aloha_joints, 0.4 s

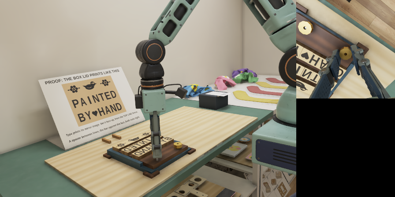R joints -1 28 44 122 -30 40 -163, 344 250 72, 1 1 -100, -74 67 0, 27. Torso joints 294. Base. Camera -134 728 379, 70 -68 -22, -71 -70 -8
[-0.015, 0.481, 0.772, 2.134, -0.521, 0.706, -2.847, 0.19, 0.294, 0.000, 0.000, 0.000]

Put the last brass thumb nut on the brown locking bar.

[-0.018, 0.481, 0.770, 2.138, -0.524, 0.703, -2.842, 0.13, 0.294, 0.000, 0.000, 0.000]
